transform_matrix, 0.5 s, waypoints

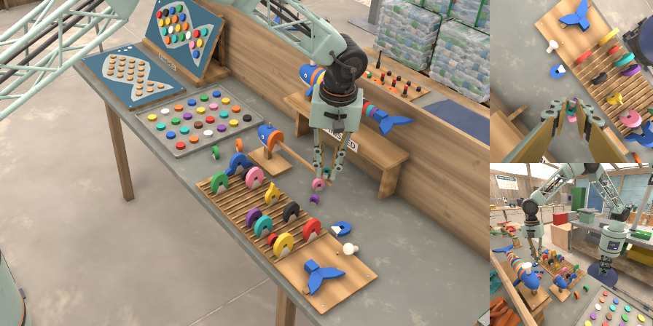R 698 -668 144, 5 2 -100, -25 97 1, 22. Base. Camera -346 -917 1027, 70 33 -63, 43 -90 0
matrix: -0.967 -0.249 0.045 0.698 -0.249 0.968 0.020 -0.668 -0.049 0.008 -0.999 0.144; gripper: 0.022
base: 0.000 0.000 0.000

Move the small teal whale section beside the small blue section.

matrix: -0.663 -0.748 0.030 0.652 -0.747 0.664 0.044 -0.787 -0.053 0.006 -0.999 0.137; gripper: 0.000
